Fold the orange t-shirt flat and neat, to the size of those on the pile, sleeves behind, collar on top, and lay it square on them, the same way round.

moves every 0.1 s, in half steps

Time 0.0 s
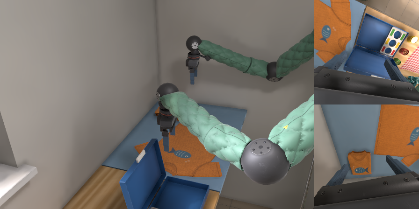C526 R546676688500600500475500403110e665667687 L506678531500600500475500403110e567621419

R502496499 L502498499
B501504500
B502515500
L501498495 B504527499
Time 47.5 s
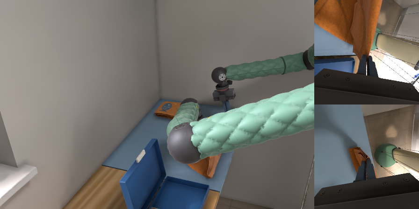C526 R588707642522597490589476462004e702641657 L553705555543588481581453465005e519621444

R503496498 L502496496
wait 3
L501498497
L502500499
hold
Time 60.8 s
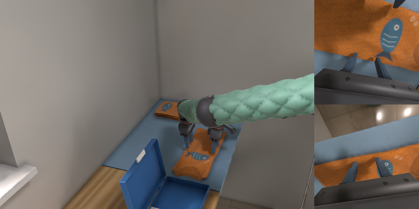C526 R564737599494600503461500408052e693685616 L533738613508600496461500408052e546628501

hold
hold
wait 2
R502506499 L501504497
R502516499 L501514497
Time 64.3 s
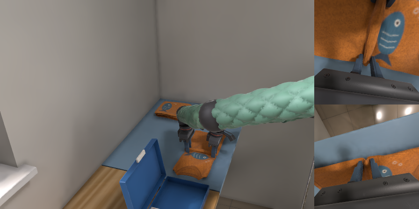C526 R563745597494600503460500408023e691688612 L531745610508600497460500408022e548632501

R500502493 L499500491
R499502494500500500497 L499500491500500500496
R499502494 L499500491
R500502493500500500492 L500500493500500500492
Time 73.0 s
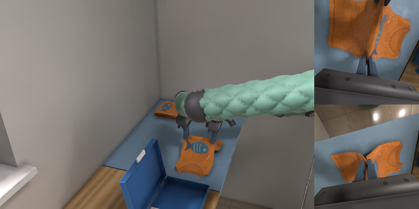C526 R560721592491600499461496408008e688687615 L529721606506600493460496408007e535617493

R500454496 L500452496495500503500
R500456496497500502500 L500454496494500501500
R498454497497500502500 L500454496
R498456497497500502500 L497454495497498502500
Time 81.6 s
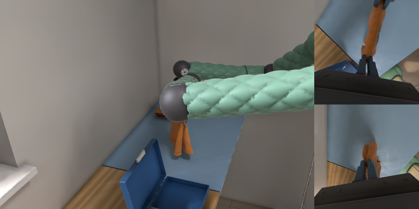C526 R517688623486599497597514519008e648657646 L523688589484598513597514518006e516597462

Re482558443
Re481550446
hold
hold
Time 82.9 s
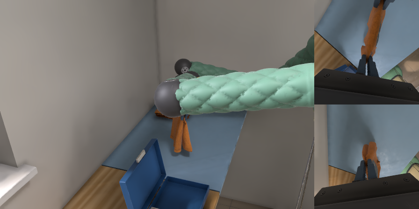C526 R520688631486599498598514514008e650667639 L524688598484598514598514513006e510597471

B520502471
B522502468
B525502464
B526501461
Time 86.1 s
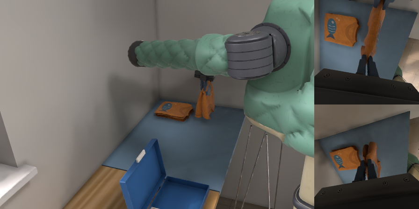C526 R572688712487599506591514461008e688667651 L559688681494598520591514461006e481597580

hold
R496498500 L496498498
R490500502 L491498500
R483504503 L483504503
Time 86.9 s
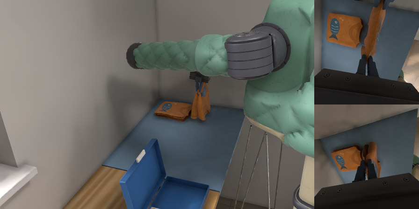C526 R565692715488599506591513461008e681667653 L552692684494598521591514462006e479599578

hold
R503496497502500501500 L503496497
hold
hold
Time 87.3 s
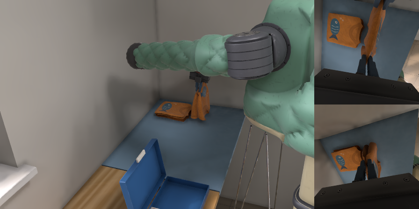C526 R566692715487599507591514461008e681667653 L552692684494598521591514462006e479599578

hold
R497498497
R497498497
hold
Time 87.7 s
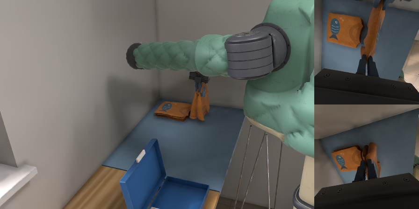C526 R565692715488599506591514461008e680667653 L552692684494598521591514462006e479599578

hold
hold
R488500503 L488500503
R472504509 L472504509
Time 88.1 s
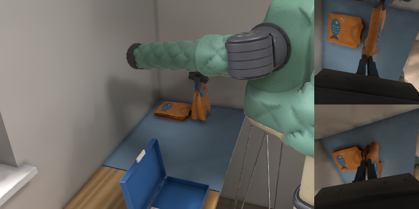C526 R563692716487599506591514461008e679667653 L550692685494598521591514462006e479599578

R462504511499500497500 L462506511499500497500
R458504514 L459506512
R457504513502500496500 L457504513501500498500
R460504515502500496500 L457504513502500496500
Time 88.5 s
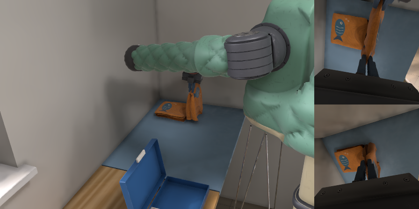C526 R554694720490599506592512462008e670666655 L541694689496598520591512461006e478600576

R460504515 L458504514
R459506512499500497500 L460506515499500497500
R461506513e433494507 L464508512
R461510513 L462510511
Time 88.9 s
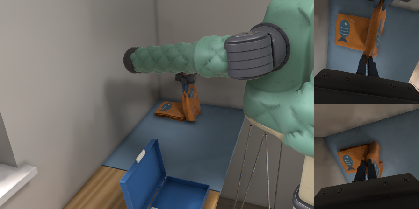C526 R546697724492600505592510461008e659665657 L532697692497598520592510461006e477602575

R461512513 L461512513501500498500
R462514511501500498500 L461514513
R464514512 L462516511
R464514512 L464516512500500500500
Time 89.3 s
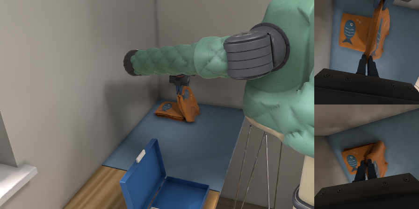C526 R537701727492600505592509462008e650664658 L524701696499598520592509461006e477605574

R464518512500502500500 L464518512
R464520512 L464520512
R465522510500500500500 L466522511
R465520513 L466522511
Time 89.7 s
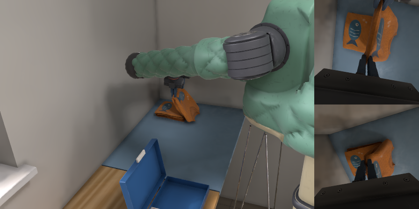C526 R529706731493600505592508461008e641662658 L516706699499598519592509461006e478608574

R466522511 L466522511
R469520510 L467522509
R482510505 L481512502
R495500497 L495500497
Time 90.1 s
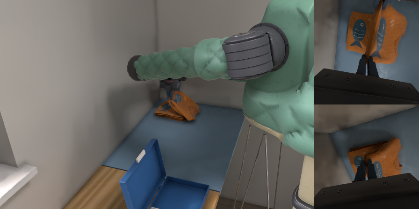C526 R524711733493600505592508461008e634661658 L511711702499598519592509461006e480611575

hold
hold
hold
hold
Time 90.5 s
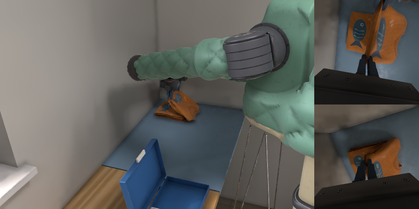C526 R524710733493600505592509461008e634661658 L511710701498598519592509461006e480611575

L501498498
R501498498 L501498498
hold
hold
R501494498
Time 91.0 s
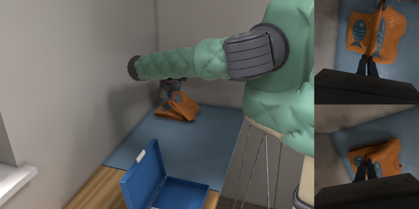C526 R524711733493600505592509461008e634661658 L511711702499598519592509461006e480611575

hold
hold
hold
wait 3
R488508501 L488508503
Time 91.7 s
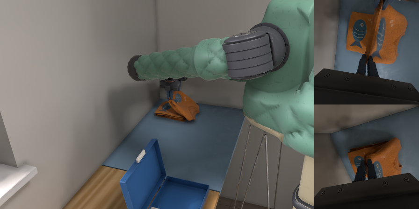C526 R524711733493600505592509461008e634661658 L511711702499598519592509461006e480611575

R475520506502500501500 L474520508
R470524508501500503500 L470524508501500503500
R469522510503500503500 L470524508
R472522507503500503500 L474522508503500503500
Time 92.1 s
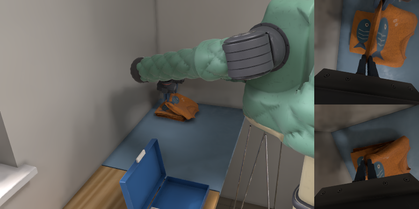C526 R518716736491599506592510461008e627659658 L505716704498598520592510461006e484614576

R475520506503500503500 L475522506503500503500
R477518507502500505500 L478518505502500505500
R477518507502500505500 L478518505502500505500
R480520506503500503500 L478518505502500505500
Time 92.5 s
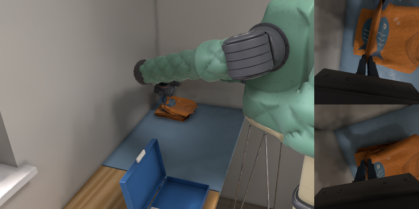C526 R513722738488599507591513461008e621658657 L499722707495598521591513461006e487617578

R479518503503500503500 L478518505502500505500
R480516504502500505500 L480516504502500505500
R485512504502500505500 L483514503503500503500
R491506500 L491506500503500503500
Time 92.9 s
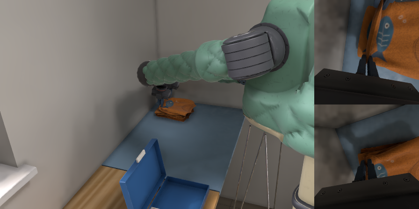C526 R508727740485599508591517462008e617657656 L495727708492597522591516462007e490620579

hold
R499494497
hold
hold
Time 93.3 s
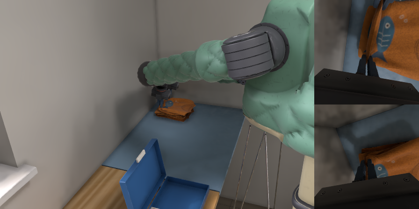C526 R508727740485599508591517462008e616657656 L495727708491597523591518462007e490620579

hold
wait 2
R499498497 L499496497
R496500498 L496498498
R494502499501500503500 L492502498502500501500
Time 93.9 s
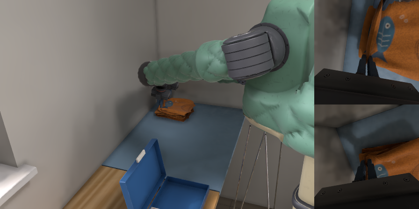C526 R507727740485599508591517462008e615656656 L494727709491597522591518462007e491620580

R491502500 L490504498501500503500
R491504500501500503500 L490504498501500503500
R489504499500500504500 L491502500503500503500
R494506499500500504500 L491504500
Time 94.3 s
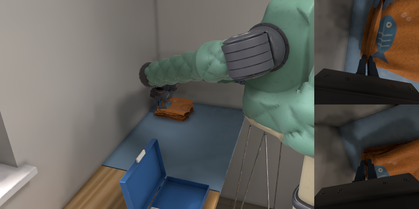C526 R505729741482598508590519462008e613656655 L492729709489597523590519462007e492621580

R494504499 L492504498501500503500
R496504500501500503500 L495502497500500504500
R496502498 L496500498
R497498497 L499498497
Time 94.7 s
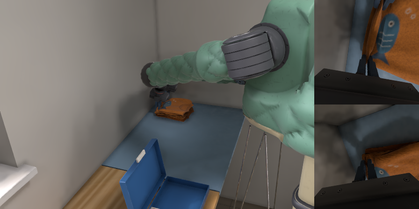C526 R504731741481598508590521462008e611655655 L490731710487596524590521462007e494622581

hold
R499496497
hold
hold
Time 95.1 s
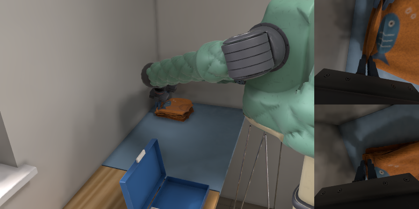C526 R504731741481598508590521462008e611655655 L490731710487596524590521462007e494622581

hold
hold
hold
R499494497502500505512 L497494497503500503514
R494492499503500508520 L495492497505500509522
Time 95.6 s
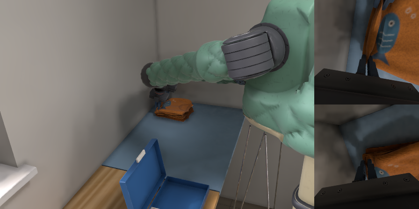C526 R503731742478597509590523463012e612656655 L490731710485596525590523462007e494622581

R491490500506502511500 L491488500506500511500
R490488502507502514511 L490484502507500514527
R493488501506500516500 L491484500507500514500
R493484501504500515500 L494484499505502513500
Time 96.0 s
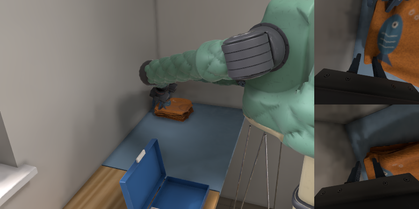C526 R501729742469594513587534463033e615659654 L488729711476593529587534463034e492619581

R496488498505500513500 L493488497505500513500
R496488500506500511500 L496490498506500511500
R493490501506500511500 L494492499504500511500
R491494500505500509503 L489492499504500511503
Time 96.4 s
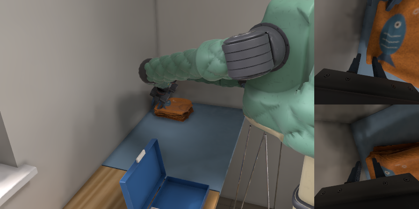C526 R500728743461590517583543465033e619662653 L486728712468589532583543465034e492618581

R489498499503500508500 L488494501505500509500
R488496501503500508500 L488494501503500508500
R490494502503500508500 L491496500503500508500
R491494500504500506500 L491494500504500506500
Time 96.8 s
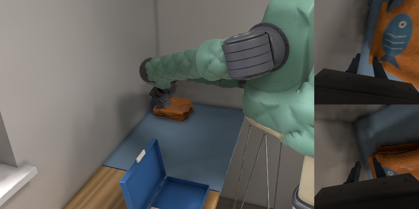C526 R497728744456588519581548466036e619662652 L484728713463586535581548466037e492617582

R494494499502500505500 L494494499503500503500
R496492498501500503500 L496492498501500503500
R501484498 L502484496500500500500
R502472496501500498500 L505474494499500497500
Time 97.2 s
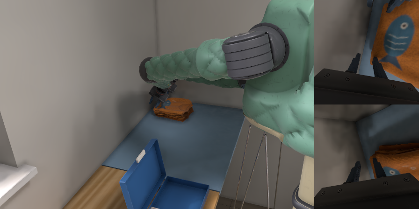C526 R497726744455587519580549466036e619663652 L483726713462586535580549466037e492616582

R506458496498500495500 L506460492498500495500
R508448493497500492500 L510450492497500492500
R512448492498500490500 L508446493495500491500
R513454491498500490500 L512452492495500491500e507488510
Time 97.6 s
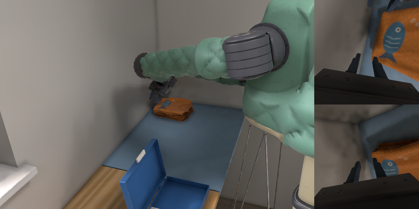C526 R498716743460590518583544465036e621661654 L485716712467589533583544465037e487611581

R519458491496500489500 L518460489496500489500e505490509
R525466489496502489503 L526466488496500489503
R532470484497500488500 L533472482497500488500
R539472478495500487507 L540470481495500487506
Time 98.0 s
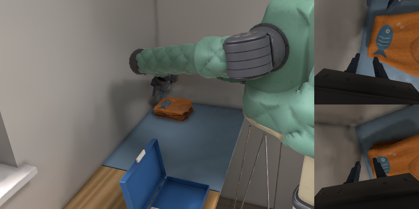C526 R504710741468594516586535464043e625660656 L491710710475592530586536464043e482605579

R548470478495500487500 L545468479495500487500
R550472477495500487503 L550472477496500485504
R548476478495500487500 L548476476496500485500
R547476480495500487500 L548478476495500487500
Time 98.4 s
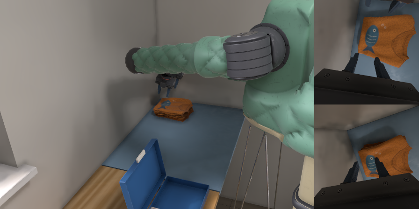C526 R515705736477597512589526463046e632661658 L502704705485595527589525463047e479603576

R542480480495500487500 L543482478494500489500
R537484482496500489504e495496502 L537484482496500489504
R525488485497500492500 L526488486499500493500
R516492490498500495500 L517492488500502496500
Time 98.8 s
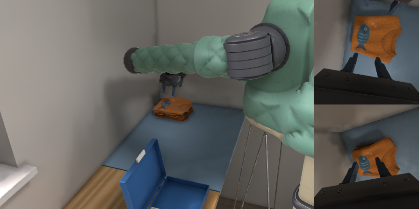C526 R522702734484598510591518462050e637661659 L509702702491596525591518462051e477602575

R507492494 L508494493
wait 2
R501496498
hold
R502496496
